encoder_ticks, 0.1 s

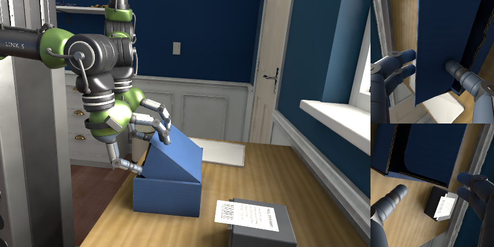R joints -12 -24 110 3 -80 -35, 378 -93 152, 51 52 -69, 45 51 73, 70, tips 0 -45 146, 12 42 147, -12 43 147. L joints -56 -20 107 -6 -86 76, 325 51 152, 68 25 -69, -65 -24 -72, 41, tips 0 28 145, 12 -30 147, -12 -31 147. Torso joints 815. Base. Camera 646 -591 378, -34 90 -27, 93 37 6
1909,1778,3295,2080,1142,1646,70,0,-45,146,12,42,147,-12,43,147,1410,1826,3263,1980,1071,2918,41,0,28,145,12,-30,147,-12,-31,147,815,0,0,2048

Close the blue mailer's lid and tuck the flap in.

1955,1776,3327,2084,1109,1601,49,0,-34,146,12,30,147,-12,31,147,1378,1821,3246,1940,1098,2950,44,0,30,145,12,-31,147,-12,-31,147,815,0,0,2048
